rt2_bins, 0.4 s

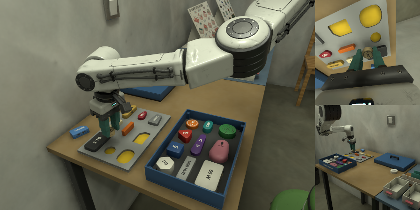R 795 359 69, 11 -2 -99, 13 99 0, 31. Base. Camera 391 769 488, 42 -74 -52, -89 -46 -5

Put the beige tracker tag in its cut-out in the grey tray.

0 114 151 113 129 129 127 196 128 128 128
